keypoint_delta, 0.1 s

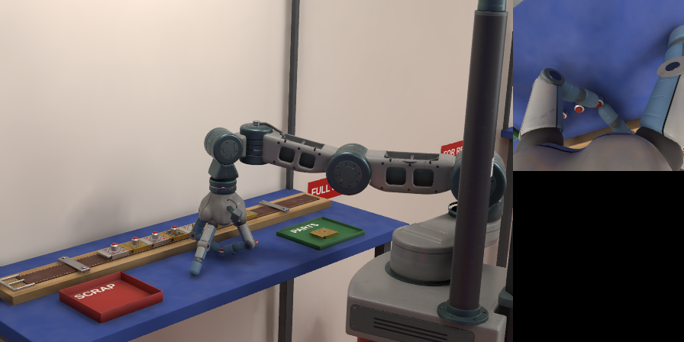R -62 706 1794, 0 100 1, -91 0 42, 8, tips 0 -13 127, 126 0 136, 0 13 128, -126 0 136. Base. Camera 703, 1 27 96, 100 -2 0

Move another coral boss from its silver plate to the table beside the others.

R500502500493500503507500497t500512489i500500500m500482479r500500500 B500500500
